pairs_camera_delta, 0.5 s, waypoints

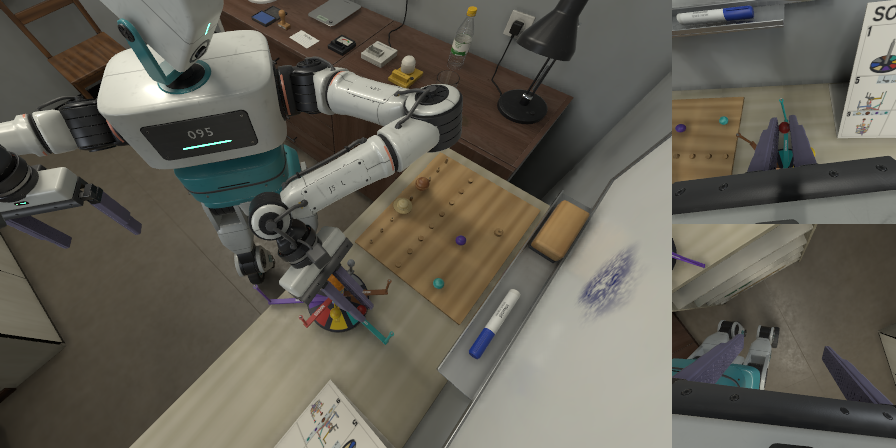R -468 19 594, 5 47 88, -98 19 -5, 128. L 49 162 574, 58 68 45, -58 73 -35, 18. Base. Camera 785, -5 -47 -88

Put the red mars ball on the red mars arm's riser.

R: position x=+0 y=+0 z=+0 rotation rx=+0.0 ry=+0.1 rz=-0.1 | L: position x=-114 y=+5 z=-18 rotation rx=-0.2 ry=+0.0 rz=+0.1 grip=-18 | base forward=+0 left=+0 turn_left=+0.0
